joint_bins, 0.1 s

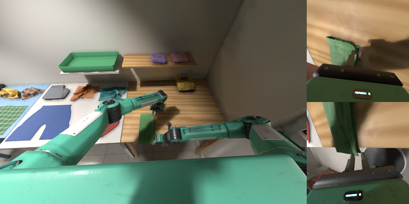R joints 47 39 -102 114 35 -41 90, 359 -40 32, 10 50 -86, 3 -86 -50, 20. L joints 60 -5 -92 47 66 -87 57, 592 -36 33, -14 24 -96, -2 -97 -24, 20. Torso joints 807. Base. Head -3 52. Camera 131 -6 792, 62 -3 -79, -5 -100 0

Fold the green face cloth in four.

130 132 128 134 129 126 126 74 130 130 130 133 129 125 129 70 128 128 128 128 128 128
